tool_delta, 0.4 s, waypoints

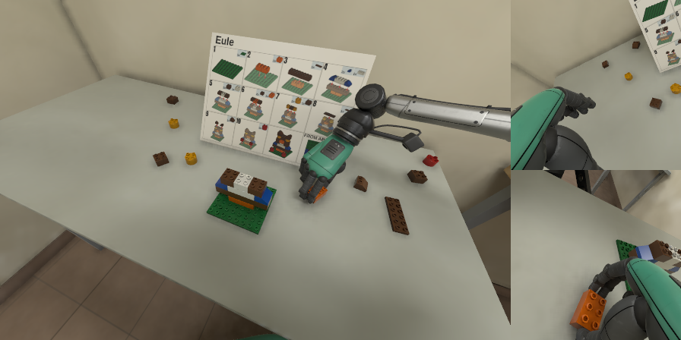R 170 363 276, 0 100 1, -78 1 -63, 47, tips 16 15 124, 24 77 126, 7 76 125, -10 40 66, -22 39 59. L -352 50 225, 1 100 0, -2 0 -100, 96, tips 15 12 123, 21 -106 124, 4 -106 125, -13 -107 122, -28 -104 102. Base. Head -9 29. Camera 383, 4 73 68, 100 -5 0

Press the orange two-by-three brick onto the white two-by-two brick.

R500502491500500500491t500508499i500495500m500494500r500500499l500500499 L500500500 B500500500 E500500
